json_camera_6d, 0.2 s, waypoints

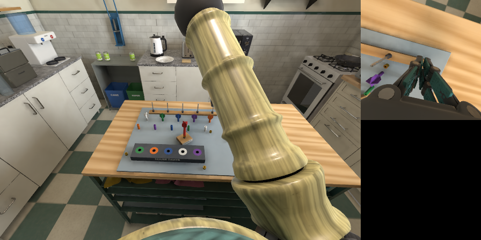R 216 -113 953, 0 76 65, 100 4 -5, 5. Base. Head -23 41. Camera 635, 0 -75 -66
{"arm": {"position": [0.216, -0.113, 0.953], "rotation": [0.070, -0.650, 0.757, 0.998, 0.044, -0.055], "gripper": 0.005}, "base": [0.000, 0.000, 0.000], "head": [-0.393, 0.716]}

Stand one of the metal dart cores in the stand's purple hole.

{"arm": {"position": [0.213, -0.136, 0.925], "rotation": [0.070, -0.646, 0.760, 0.998, 0.047, -0.052], "gripper": 0.000}, "base": [0.000, 0.000, 0.000], "head": [-0.393, 0.717]}
